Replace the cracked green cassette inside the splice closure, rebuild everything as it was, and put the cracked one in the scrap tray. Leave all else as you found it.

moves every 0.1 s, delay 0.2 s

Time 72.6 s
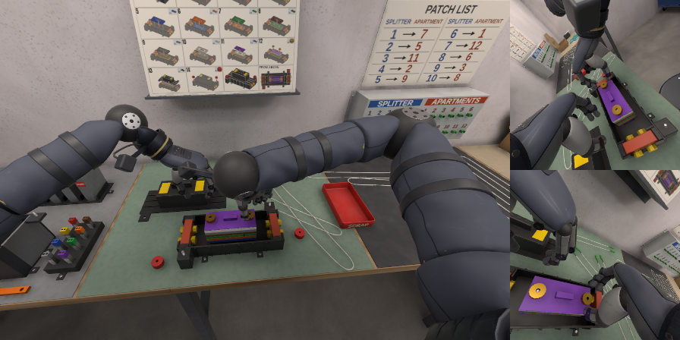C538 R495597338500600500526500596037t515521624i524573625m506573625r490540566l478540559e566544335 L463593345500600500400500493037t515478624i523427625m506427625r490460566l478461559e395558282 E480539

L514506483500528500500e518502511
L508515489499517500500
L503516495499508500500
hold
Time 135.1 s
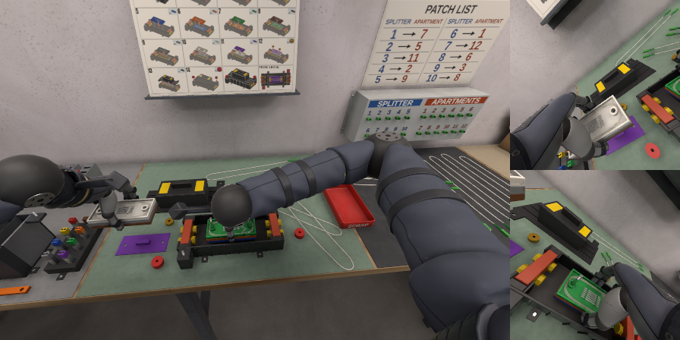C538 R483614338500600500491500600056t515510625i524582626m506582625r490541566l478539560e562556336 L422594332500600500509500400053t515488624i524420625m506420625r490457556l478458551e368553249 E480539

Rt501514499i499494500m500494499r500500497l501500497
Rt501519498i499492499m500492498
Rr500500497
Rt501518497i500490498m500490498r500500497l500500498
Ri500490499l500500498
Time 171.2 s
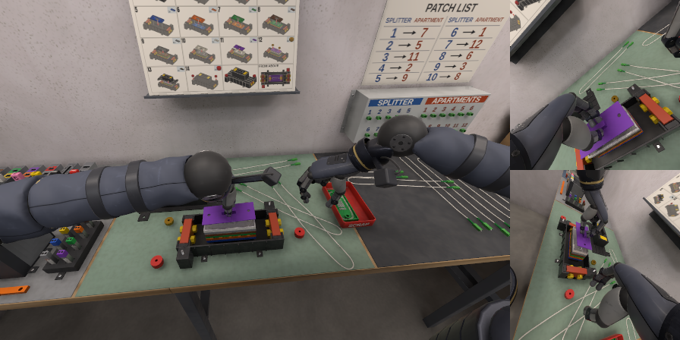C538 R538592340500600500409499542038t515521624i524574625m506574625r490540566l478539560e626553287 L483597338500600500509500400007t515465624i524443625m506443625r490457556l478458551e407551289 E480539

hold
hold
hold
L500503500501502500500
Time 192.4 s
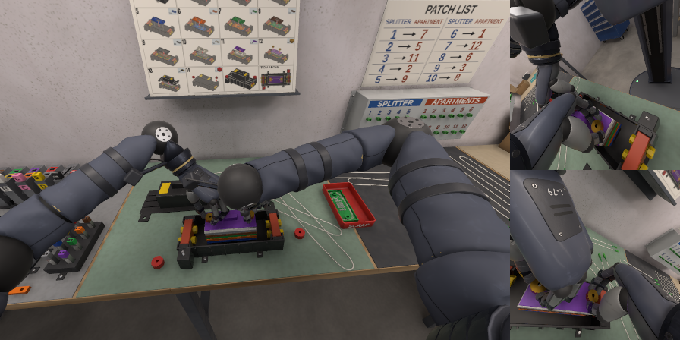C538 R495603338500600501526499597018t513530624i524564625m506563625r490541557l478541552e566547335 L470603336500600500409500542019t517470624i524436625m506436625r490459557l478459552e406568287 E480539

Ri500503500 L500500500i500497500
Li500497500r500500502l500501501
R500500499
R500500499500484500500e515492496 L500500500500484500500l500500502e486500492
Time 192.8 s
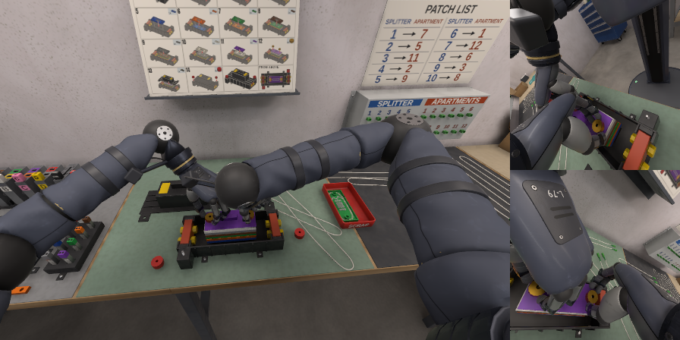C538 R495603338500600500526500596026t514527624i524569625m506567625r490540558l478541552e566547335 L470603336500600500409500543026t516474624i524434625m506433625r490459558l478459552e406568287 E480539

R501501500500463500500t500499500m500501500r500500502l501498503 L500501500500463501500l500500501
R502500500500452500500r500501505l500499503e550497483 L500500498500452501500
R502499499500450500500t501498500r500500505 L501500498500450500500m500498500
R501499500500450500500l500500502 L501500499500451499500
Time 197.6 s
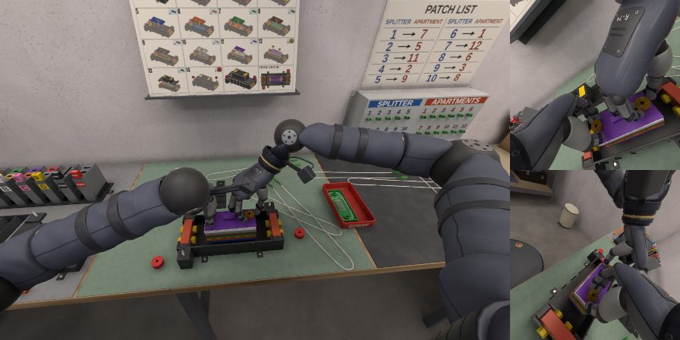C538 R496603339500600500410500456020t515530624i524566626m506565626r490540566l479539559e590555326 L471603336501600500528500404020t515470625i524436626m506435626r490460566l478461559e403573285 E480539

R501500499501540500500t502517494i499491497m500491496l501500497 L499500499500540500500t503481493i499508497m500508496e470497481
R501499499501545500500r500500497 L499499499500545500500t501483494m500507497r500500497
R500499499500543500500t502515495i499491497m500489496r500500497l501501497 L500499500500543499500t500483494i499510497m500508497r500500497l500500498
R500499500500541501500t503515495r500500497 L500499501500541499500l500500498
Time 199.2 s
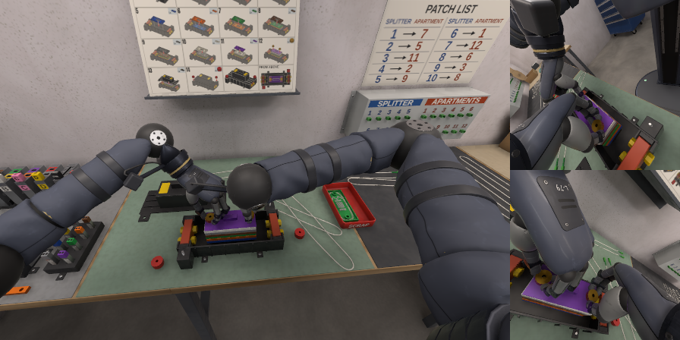C539 R495603338499600500517500598016t514531624i524563625m506562625r490542557l478541552e569548334 L470603336500600499406501534016t516468624i524437625m506438625r490458556l478458551e404569286 E480539

Rt501498500i500505500m500504500 Lt499503499i500497499m500496499
R500500500 L500500499500500501500t499503500i500497500
Rt501498499i500501500m500502500
Rm500502500r500500501 L500500500t500502500i500498500r500500503l501502502
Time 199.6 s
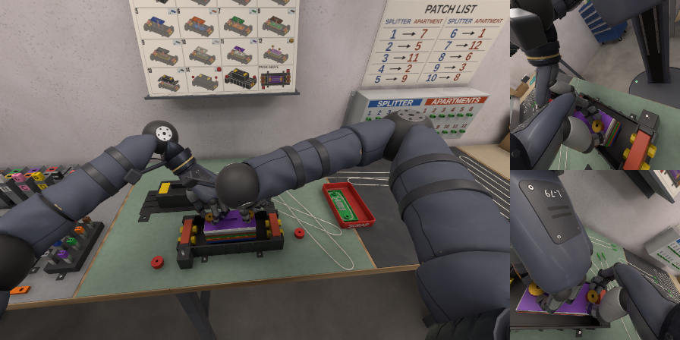C538 R495603338500600500527500596022t514529624i524566625m506565625r490541557l478540552e566545335 L470603337501600500410501543021t516471624i525435625m506435625r490459557l478458552e405568287 E480539

R500500500500498500500t501498500r500500503l501499503 L500500500500498500500t500502500i499499500m500499501l500501503
R501500500500482500500t500498501i499501500r500499503l501499504 L500500500500482500500
R501500500500462500500r500499506l500499503 L500500499500462500500r500500502l500500502e469503480
R501500499500451500500l500500502 L500500499500451500500r500500502
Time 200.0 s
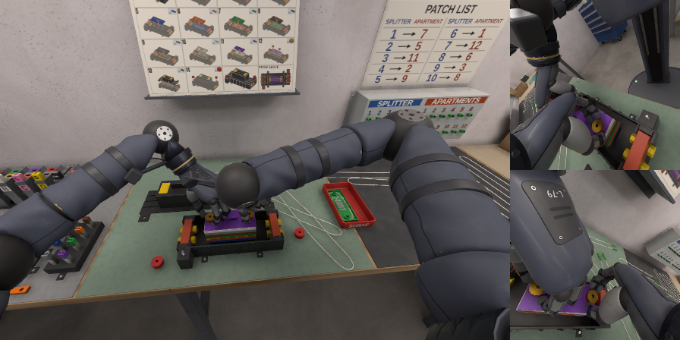C538 R495603338500600500522500598026t515526624i524568625m506568625r490541559l478540554e569545334 L470603336500600500408500538027t516474624i524432625m506433624r490459560l478460554e403569286 E480539

R501500499500449500500m501500500r500500504l500500502e551501479 L500500498500450500500m500498500l501500501
R501500500500451500500 L501500499500451500500r500500502l501500501
R501499500500453501500r500500502l501500502e538501479 L501500499500453500500r500500502l501501503
R501499500500456501500 L501499499500456499500r500500502e495509492
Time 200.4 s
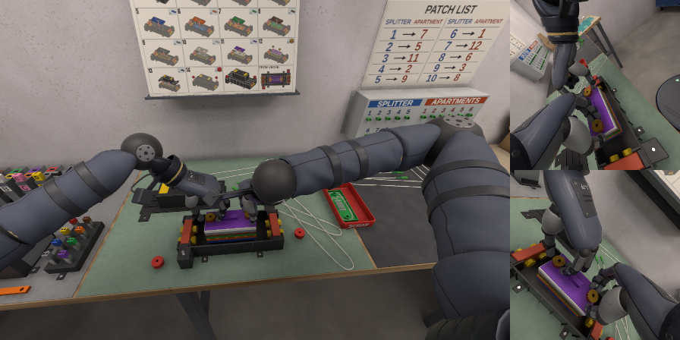C538 R495603338501600500461501592028t515525625i523569625m506568625r491540564l478539557e585545329 L470602336499600500403499477028t516475624i524432625m506432625r490459562l478460556e392568278 E480539

R501500500500459501500l500500502 L500500499500459499500r500500502e506527498
R500500501500462501500l500500501 L499501501500461500500i500499500r500500502l500500501
R499499502500463501500 L500500501500462500500l500500501
R500499502500462500500 L501500500500462500500t499501500
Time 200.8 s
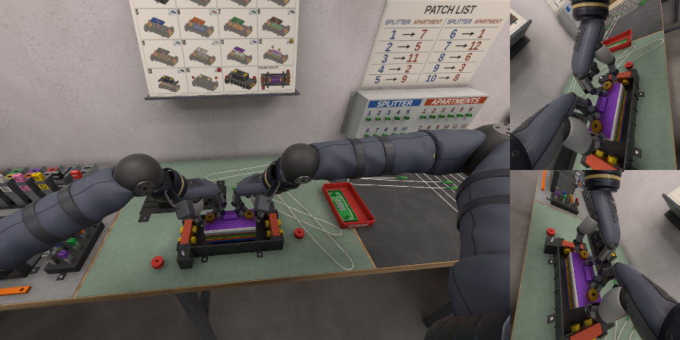C538 R496603338501600500412501548028t515525625i523569625m507568625r491540566l479539559e597546322 L470603336500600500437500422028t516475624i524432625m506431625r490459564l479461559e389572275 E480539

R500500501500462500500t500503500i500499501m500497500e490517508 L501500500500462500500t499499500i500502500m501501500r500500501
R500500500500457500500t500506500i500496501m500495500e485528512 L500500501499458501500t500496500i500505500m501504500
R500501500500452500500i500496500m500495500 L500500501499453501500
R500500500500465501500t500505500i500493500m500495500 L501500500500465500500t500496500i500505500m500504500e527495518
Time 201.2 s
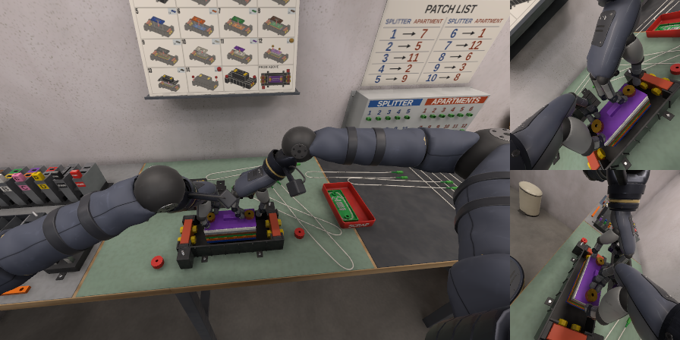C538 R496603339501600500401501486026t515526625i523569626m507567625r491540566l479539559e594553324 L470603336501600500498500400028t515475624i524432625m506431625r490459566l479461559e398574282 E480539

R500500500500485500500t500502499i500497499m500498499 L501500500500485500500t500497500i500504500m500504500e510489508
R501500498500512499500t501508497i499494498m499496498r499501498l500500498 L500500499499512501500t500501500i500501500m500499500
R501500498500536499500t502515495i499491497m499494497r500500497 L499500499499536501500t500495499i499502499m499502499r500500499l500500499
R501500499501545500500t502517494i499491497m499493497l501500497 L499500498500544500500t501488497i499505498m499505498r500500497l500500497
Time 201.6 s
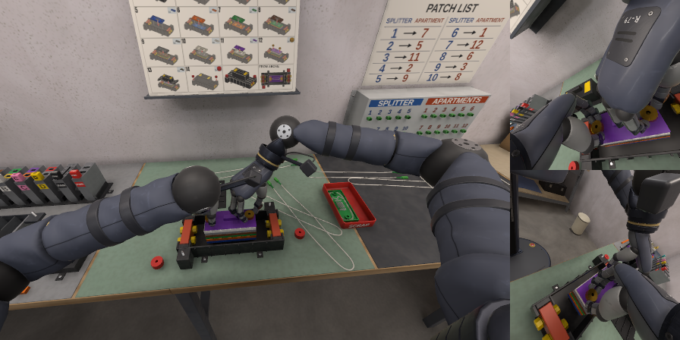C539 R495603339500600500415500448019t515531625i524566626m507564626r491540566l479539559e588555327 L471603336501600500537500407020t515471624i524437625m507435625r490459566l479461560e405572286 E480539

R501499499501544501500t503516495i499490497m500492497r500500497 L499499499500543499500t501482494i499508497m499508497l501500497
R500499499500541501500m500492497r500500497l501501498 L499499500500542499500t500484495i499509497r500500497
R500499499500540501500r500500497l500500498 L499500500500540499500i499510497m500508497r500500497l501499498
R500499499501540500500t504515495i498490497r500500497l500500498 L499499500500539499500l501499498
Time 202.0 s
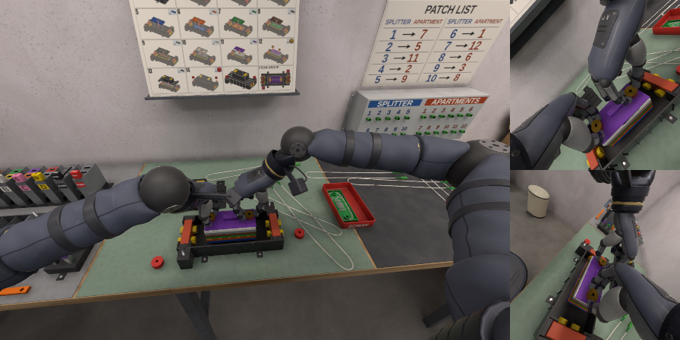C538 R496603339501600500400501503016t514533623i524565625m506563625r490540563l479539557e597553322 L470603336500600499481499402017t516469624i524437625m506436624r490459564l479461557e393571279 E480539

R500499499501540500500l500500498 L499499501500541499500t500485495r500500497l500500498
R499499499500543500500r500501497l500501498 L499499501500544499500r500500497l500500498
R499499499500546501500 L499499501500546499500
R499499500500549501500 L500499501500549499500r500499497l500499498
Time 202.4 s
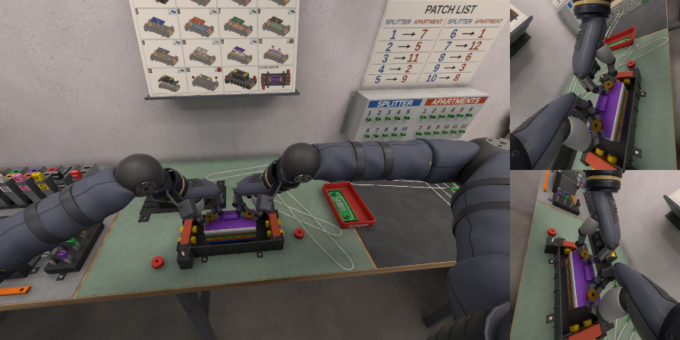C538 R496603338501600500424500565015t514533623i525565625m506562625r491540559l479540554e594552324 L470603336499600499423499437016t516468624i524438625m506437624r490460560l479460555e389571275 E480539

R499499500500551500500r499501499l500501498e451500523 L500499501500551499500
R498499500500552499500e445494522 L500499501500553499500
R498499500500548499500t502511496i498493498m500496498r500501499l500500499e448480516 L500499501500549499500t499489497i499506498m500505498l500500499
R499499501500531500500t501504499i500498499m500499499r501500500l500499501e466478507 L500499501500531499500t500497499i500502499m500502499r500500501l500500501e523494516
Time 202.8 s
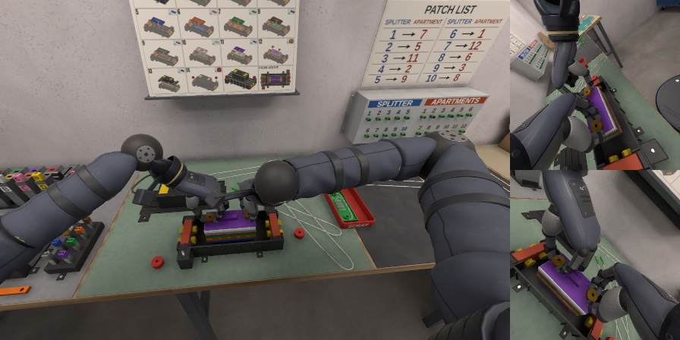C538 R496603338499600500479500598015t514533624i524564625m506562625r490541557l479541552e581553331 L470603336499600499400499495016t516468624i524438625m506437624r490459557l479459552e396572280 E480539

R499499501500508499500t501500500i500502500m500501500r501499501e490482501 L500499500500507500500t500501500i500499500m500499500l500500501
R500499501500479499500t501499500i501503500m500503500e518486494 L501499500500479501500t500502500i500498500m500498500
R500500500499457500500t501498499i500505500m500504500 L500500500500458500500t500503500i500497500m500497500
R501500499499449500500t501498499m500504500 L500500499500449500500t500503500m500497500e464502474
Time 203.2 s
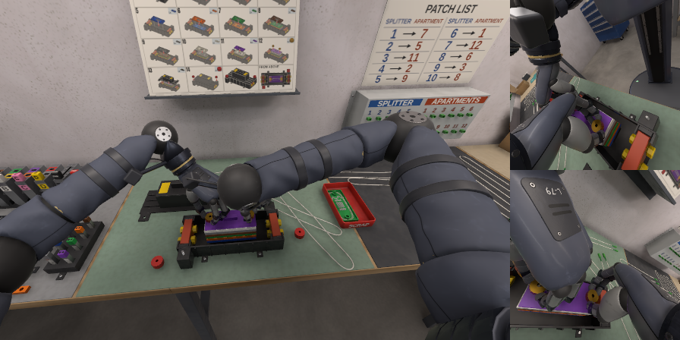C538 R495603338500600501524499597018t513530624i524564625m506562624r491541557l478540552e567545335 L470603336500600500408500539019t516470624i525437625m506436625r490459558l478459553e405569287 E480539

R502500499500448500500i500502500 L500500499500448500500t500502500i500498500
R501500500500449500500t500499500 L501500499500451499500i500498500
R501501500500452500500t500499501m500501501r500499502l500500502 L501500499500454499500t499501500i499498500r500500502l500500502e489504489
R501500501499456501500t500498501i499500500m500502500r499499502l500500503 L501499499500457500500t499502500e500517495
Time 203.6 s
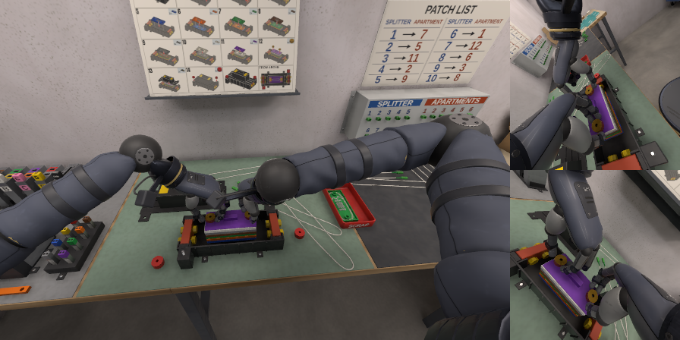C538 R496603338501600500448500585025t514527623i524569625m506567624r491540558l478540552e591546326 L470603336499600500408499462025t516473624i525434625m506432625r490459558l478459553e390570276 E480539

R500499501499459501500m500502501r499501505 L500500500500460500500m500499500r500501506l501502503e507517501
R499499501500461501500r499500504l501498503 L500500501500462500500l501502503
R500499501500463501500t501499500l501498503 L500500501500462500500r500501505l500501504
R500499501499463501500r500500502l501499503 L500500500500462500500
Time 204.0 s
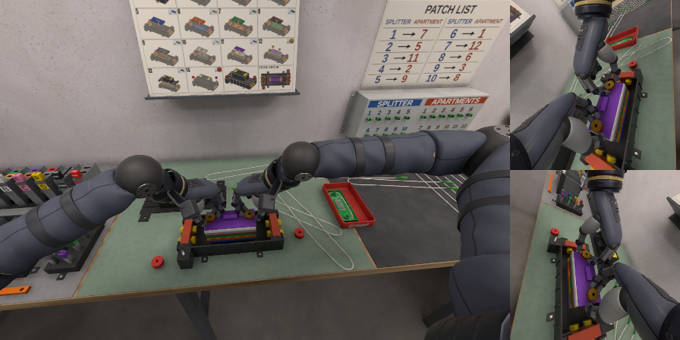C538 R496603338501600500407501536028t514526624i524569625m506569625r490540561l478540555e597546321 L470603336500600500448500415028t515474624i524432625m506432625r491460562l479460556e391575275 E480539

R500500501500461501500t501504500i500496500m500494499r500500503l500501503 L501500500500460501500t500496500i500504500m500504500l500500502
R500500501500455501500t500504500l500501502e481528513 L501500500500455501500e530499522
R499500501500456500500m500495500r500500502 L501500500500456500500i500504500e530487523
R500501500500472500500t500503500i500496500m500501500 L501500501500473500500t500497500i500504500m500504500e516482515
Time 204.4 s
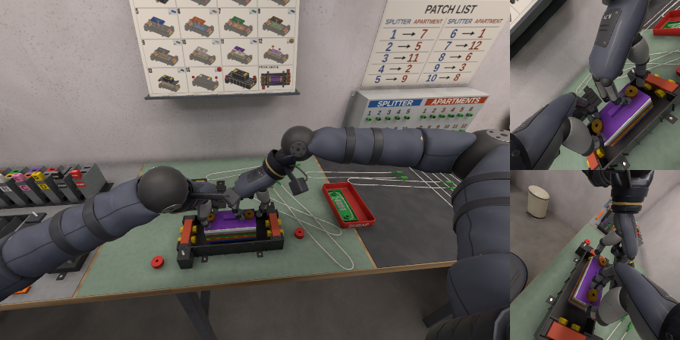C538 R496603339501600501402501479025t515527624i524567625m506566625r490540565l479539559e593553325 L470603336500600500505500400025t515473624i524434625m506433625r491460566l478461559e401575283 E480539

R500500499500495500500t500503500i500501500 L499499500499496501500i500504500e501481505
R500500499500522500500t500503500 L499499499499522501500t500501500i500501500m500501500e479485491
R501500499501541500500t500502499i500498499m500497499 L500500499500540500500t500496499i500501499e469499480
R501499499500545500500t501508498i499494499m500494499r500501498l500500498 L499500499500545500500t499490497i499504498m500503498r500500497l501499498
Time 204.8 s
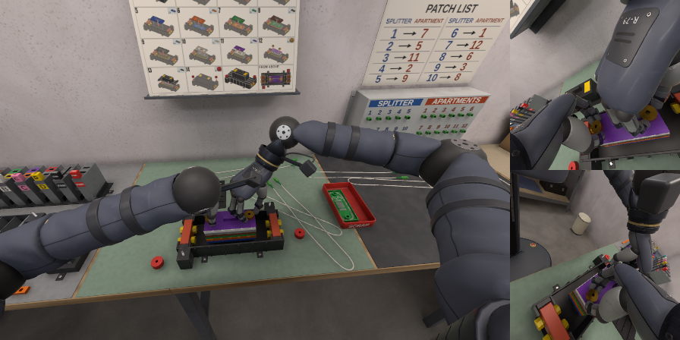C539 R496603339500600500411500454020t515530624i524566625m506566625r490540566l479539559e591555326 L471603336500600500530500405019t516471624i524437626m506436625r491460566l479461559e401568284 E480539

R499499499500542500500t502514495i499491498m500490497r500500497l501500497 L499500499500543500500t500483495i499507497m500506497
R499500500500540500500t502515495i499491498m500489496 L499500500500541499500t500484495i498509497m500507497l501500497
R500500500500539501500t502516495r500500497l501501497e503500498 L499500500500540499500i498510497r500500497l500500498
R500499500500539501500r500500497 L499499500500540499500m500507498l500500498
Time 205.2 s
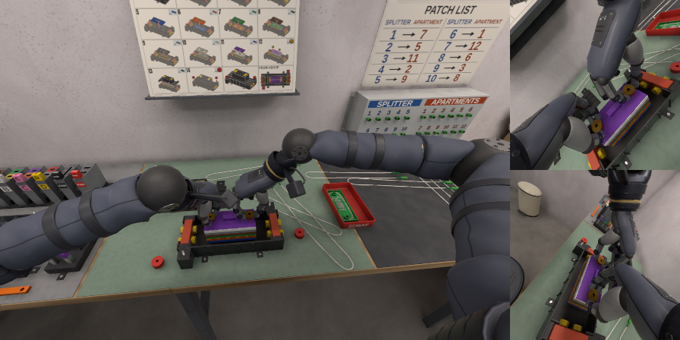C538 R496603339501600500400501509017t515532624i524564625m506565625r490540564l479539558e598552322 L470603336499600500475500403018t516469624i524436625m506437624r491460564l479460558e392569278 E480539

R500499500500542500500l500500498 L500499501500542499500r499500497l500500498
R500500500500545500500t501515495r500500497l500500498 L500500501500545499500r499500497l500499498
R499500501500547500500 L499500501500547499500
R499499501500548500500r500501497l500501498 L499500501500548500500t499485495r500499497l500499498
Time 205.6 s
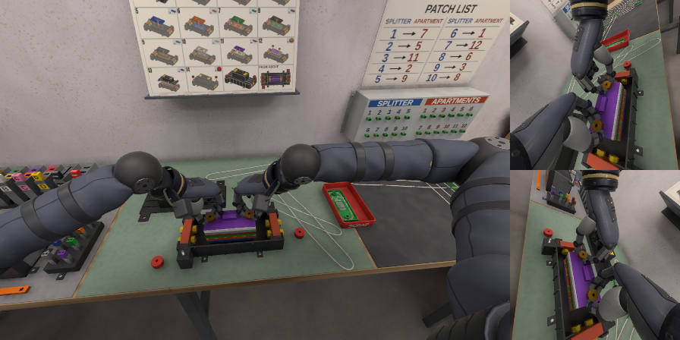C538 R496603338500600500423500564016t516533624i524564625m506564625r490540561l479540555e596552323 L470603336499600499424499435017t516469623i523437625m506437624r491460561l479460555e388569275 E480539

R500499501500550500500e449498521 L500500501500550500500
R499500501500552499500e445490519 L500500501500552499500e534494525
R500499501500543499500t500509497i499496499m500495498e454481513 L500499501500543499500t499492498i499505499m500504499
R501499501500524499500t500501500i499500500m500499500r500500501l500500501e474480505 L500499500500524500500t500499500i500501500m500501500r500500501l500500501
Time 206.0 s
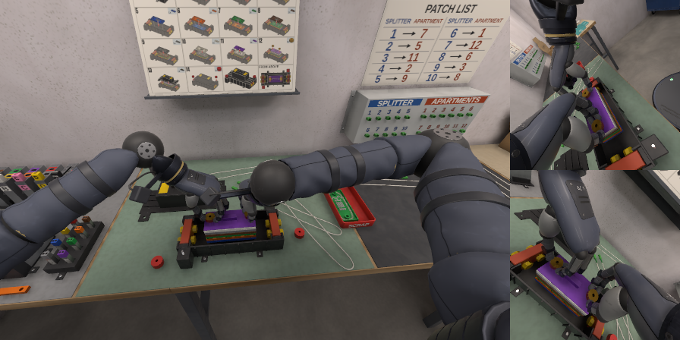C538 R495602338499600500495500600016t515532624i524563625m506564625r490541558l479541553e573549334 L470602336500600500401500512017t516469623i523437625m506437624r490460557l478459553e401569284 E480539

R501499500500509499500t501499500i500502500m500502500 Lt500501500i500499500m500499500
Rt501499500i500504500m500503500 L500500500500502501500t500502500i500498500m500497500
R501500500500501500500t501498500i501504500m500504500 Lt500503500i500497500m500497500
hold
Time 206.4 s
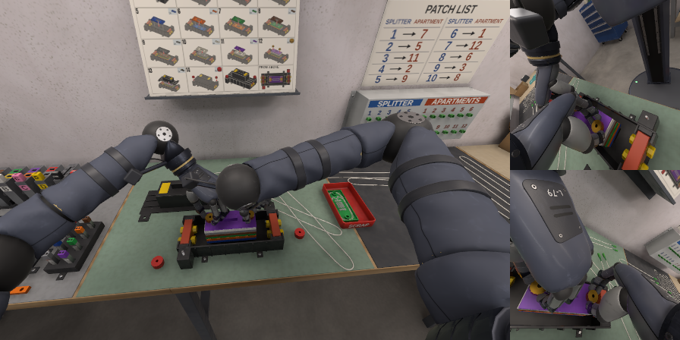C538 R495603338500600500526500597019t515530624i524564625m507565625r490541559l478541553e566546335 L470603336500600499409501542019t516470624i524436625m506436625r490460558l478459553e406568287 E480539

Rt500499500 Lm500498500r500500501
R500500500499490500500 L500500500501489500500t500502500i500499500m500498500r500500502l501501503
R500500500499469500500t500499500r500499501l500499500e531496492 L500500500501469500500i500499500l501501504e474503484
R501500500500454500500t500498500i499501500r500500502l500499502 L500500499500454500500m500498500r500500502l501502503
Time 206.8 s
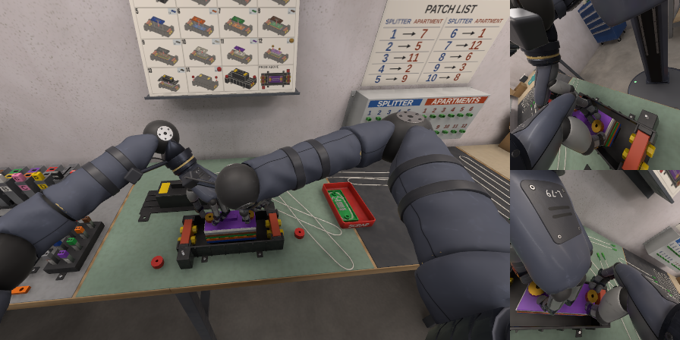C538 R495603338500600501527499596025t515528624i525567625m507569625r490541559l478541553e566546335 L470603336500600499410500543025t516473624i524433625m506433625r490460559l478459553e406568288 E480539

R501500499500449500500r500500502 L501500498500450500500r500500502l500500502
R501500499500450500500r500500502e549503478 L501500499500451500500m500498500r500500502l500500501e473495479
R501500500500452501500t500499500r500500502l500500502 L501500499500452499500r500500502l500500501
R501499501500454501500r500500503e532497480 L500500499500454499500t499501500r500500502l500500501e490503490
